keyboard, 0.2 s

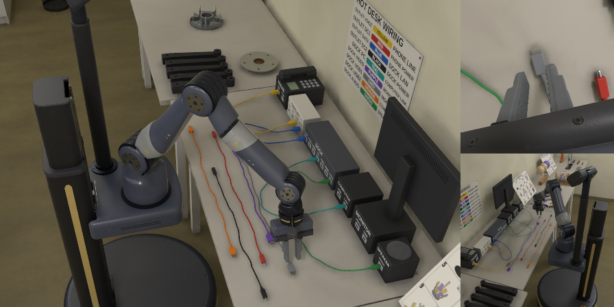R 203 1232 1000, 9 96 -25, -97 2 -25, 23. Base. Camera 1280, 1 65 76, 100 -2 0

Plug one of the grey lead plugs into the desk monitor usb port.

-
